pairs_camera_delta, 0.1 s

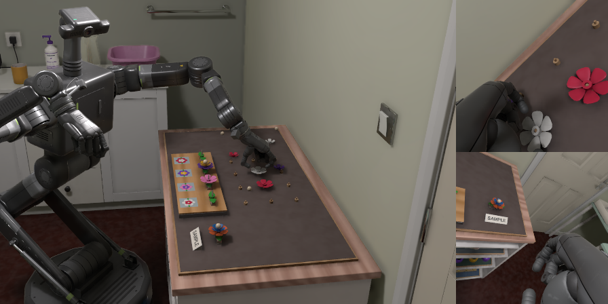R -373 15 1415, -2 90 44, 89 21 -40, 14, tips 17 27 106, 18 67 108, 6 43 74, -10 40 66, -21 39 60. L 107 59 1866, -2 90 43, -100 -1 -1, 34, tips 15 -13 109, 15 -80 110, 6 -43 74, -10 -40 66, -22 -39 60. Base. Camera 893, 2 -90 -43

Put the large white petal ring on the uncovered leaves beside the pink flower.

R: position x=+0 y=+0 z=+0 grip=-1 index index_x=+0 index_y=+0 index_z=+0 middle middle_x=+0 middle_y=+0 middle_z=+0 ring ring_x=+0 ring_y=+0 ring_z=+0 little little_x=+0 little_y=+0 little_z=+1 | L: position x=+3 y=+8 z=+6 rotation rx=+0.2 ry=-0.2 rz=+0.5 grip=+1 thumb thumb_x=+0 thumb_y=+0 thumb_z=+0 middle middle_x=+0 middle_y=+0 middle_z=-1 ring ring_x=+0 ring_y=+0 ring_z=+0 little little_x=+0 little_y=+0 little_z=+0 | base forward=+0 left=+0 turn_left=+0.0
